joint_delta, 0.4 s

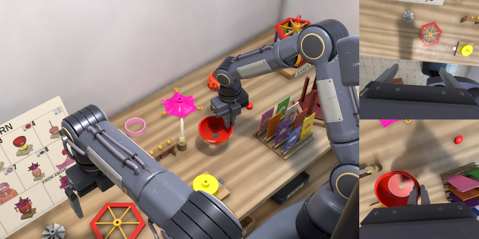R joints -11 40 -11 94 -23 52 33, 500 -212 113, -2 -8 -100, -26 -96 8, 8. L joints -17 1 -20 95 -20 84 -1, 377 321 341, 0 0 -100, 0 -100 0, 110. Torso joints 530. Base. Camera -161 541 1160, 53 -44 -72, -64 -77 -1

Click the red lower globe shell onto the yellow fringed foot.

R370463504619499476643493 B500500500
